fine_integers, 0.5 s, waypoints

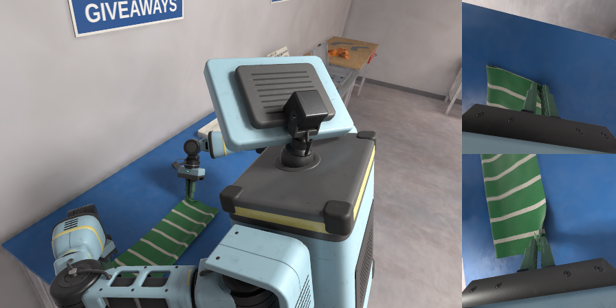R 520 -219 834, -23 42 -88, 97 1 -26, 9. L 520 214 835, -26 0 -96, 96 5 -26, 10. Base. Camera -49 547 1694, 38 -74 -56, -86 -50 8
52002,-21881,83426,-19204,-18225,-1723,867,52014,21448,83491,-20270,-21230,2692,1008,0,0,0

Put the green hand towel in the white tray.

51876,-24376,84282,-19208,-18209,-1710,2918,52865,21979,85185,-20260,-21222,2712,3258,0,-1,0
